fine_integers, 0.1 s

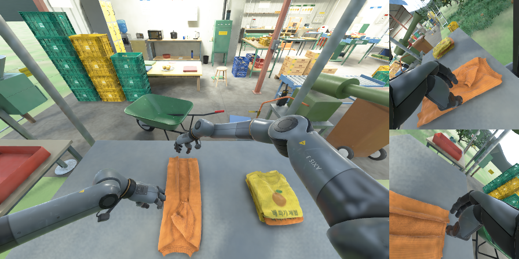R 610 65 164, 1 1 -100, 27 96 1, 32, tips 17 23 123, 26 71 124, 6 71 124, -15 71 121. L 326 175 161, 0 -1 -100, -11 99 -1, 32, tips 17 -23 123, 26 -71 125, 6 -71 125, -15 -71 121. Base. Head 0 42. Camera 135 1 759, 74 0 -67, 0 -100 0
60972,6465,16411,4281,31050,117,3154,1702,2270,12321,2571,7086,12442,560,7062,12448,-1472,7084,12112,32622,17498,16075,1736,-31366,118,3155,1711,-2285,12333,2570,-7084,12459,560,-7095,12471,-1475,-7121,12089,0,0,0,-14,7327

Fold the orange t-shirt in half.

58268,4584,16525,5101,30858,335,3624,1709,2020,12318,2555,7314,12438,560,7289,12445,-1456,7310,12107,31712,17313,15772,2825,-31388,247,3567,1716,-2095,12331,2554,-7313,12456,560,-7323,12468,-1459,-7341,12085,6,0,-1,-14,7333
